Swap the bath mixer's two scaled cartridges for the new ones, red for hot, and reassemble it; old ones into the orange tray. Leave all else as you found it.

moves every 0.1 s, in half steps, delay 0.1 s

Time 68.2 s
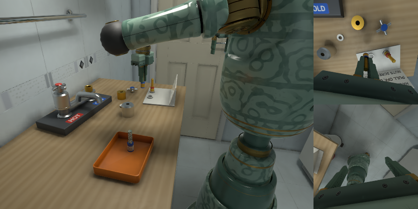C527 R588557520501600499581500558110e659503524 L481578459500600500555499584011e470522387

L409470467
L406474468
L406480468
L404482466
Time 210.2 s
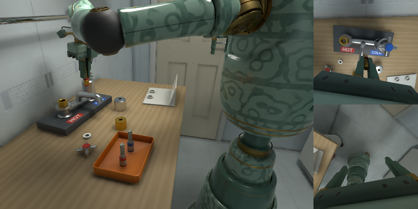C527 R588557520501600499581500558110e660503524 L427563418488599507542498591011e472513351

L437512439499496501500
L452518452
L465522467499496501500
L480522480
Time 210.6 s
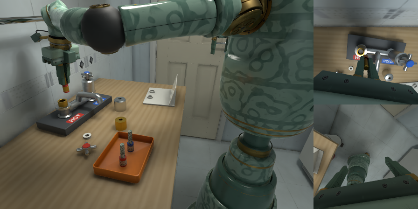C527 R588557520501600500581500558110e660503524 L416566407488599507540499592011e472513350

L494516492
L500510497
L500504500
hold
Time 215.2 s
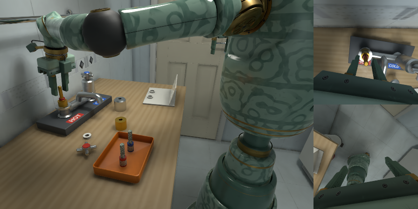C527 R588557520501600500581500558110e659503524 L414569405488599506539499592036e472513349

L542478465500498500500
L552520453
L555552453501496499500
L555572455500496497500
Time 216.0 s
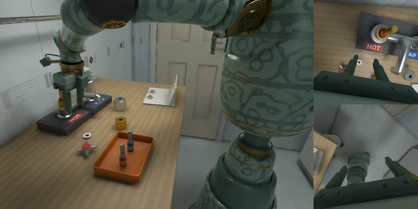C527 R588557520501600499581500558110e660503524 L433584389488599506535499594045e480497333

L538564469
L528550477
L519536485500498500500
L511522491
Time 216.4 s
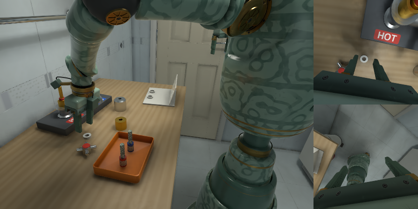C527 R588557520501600500581500558110e660503524 L440597383488599505534499594045e480498333

L504512496
L501506499
hold
hold
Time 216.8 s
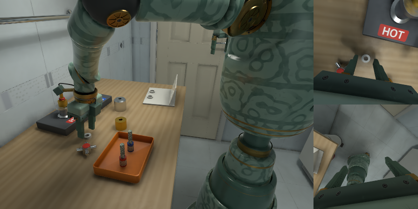C527 R588557520501600500581500558110e660503524 L441600382488599505533499594045e480498333

hold
L503512500
L503524500
L500522500
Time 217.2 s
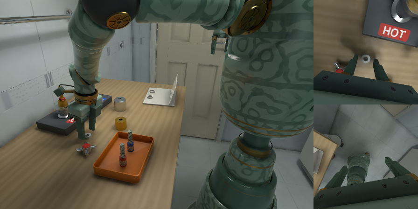C527 R588557520501600500581500558110e660503524 L441602382488599505533499594045e479500334

L500512500
L500504500
hold
hold
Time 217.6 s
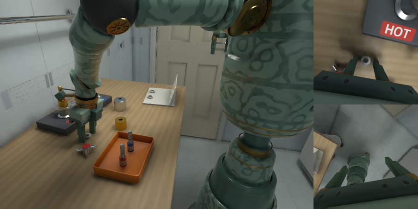C527 R588557520501600500581500558110e660503524 L441604382488599505533499594045e479501334

L500500500500500500475
hold
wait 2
L501498499
L501490499500500500494
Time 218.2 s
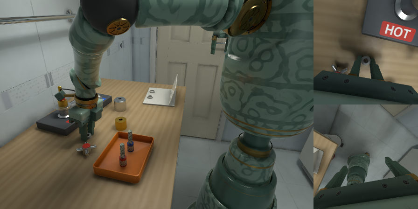C527 R588557520501600500581500558110e660503524 L441604382488599505533499594025e479501334

L500476500
L497454503
L496436504
L487418512
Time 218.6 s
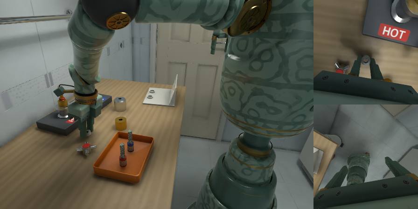C527 R588557520501600500581500558110e659503524 L441599382487599505533499594025e480498333

L476404521
L462404531
L451412540
L442424548
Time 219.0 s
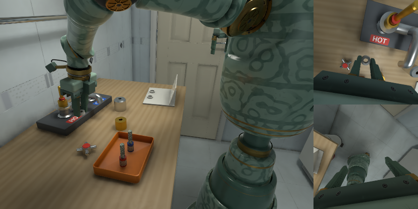C527 R588557520501600500581500558110e659503524 L436580386488599505533499594025e481492332

L435434552
L434448554
L438462552
L452480543
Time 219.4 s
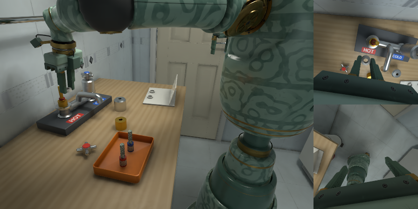C527 R588557520501600500581500558110e659503524 L423566397489599505533499594025e476504339

L464492532
L477500520
L488506511
hold
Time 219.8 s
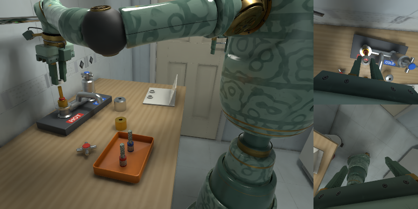C527 R588557520501600500581500558110e659503524 L415563404488599505533499594025e472514349

L500504500
hold
hold
hold
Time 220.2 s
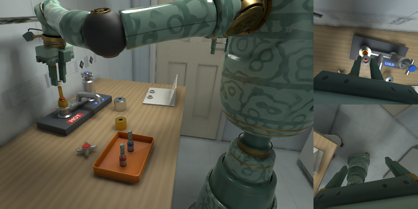C527 R588557520501600500581500558110e660503524 L414564404488599505533499594025e472515350

L500504500
L501508499
L501514499
L501516499
L500516500
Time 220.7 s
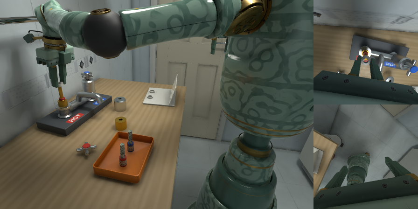C527 R588557520501600500581500558110e660503524 L414566404488599505533499594025e472515350

L500512500
hold
hold
hold
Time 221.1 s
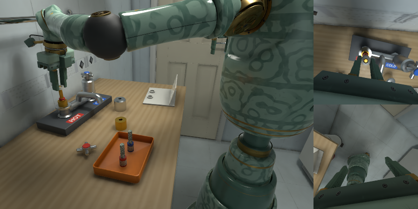C527 R588557520501600500581500558110e660503524 L414568404488599505533499594025e473516350

L501516499
L500534500
L500540500
L500534500
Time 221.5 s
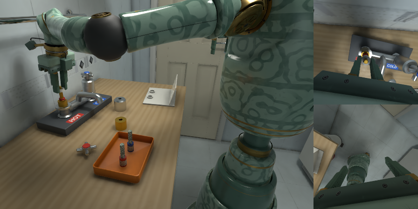C527 R588557520501600500581500558110e660503524 L414573404488599505533499594025e473518350

L503524500
L501516499
hold
hold
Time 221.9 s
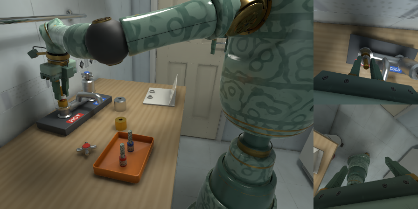C527 R588557520501600500581500558110e660503524 L414577404488599505533499594025e473519351

hold
L500502500500500500520
hold
hold
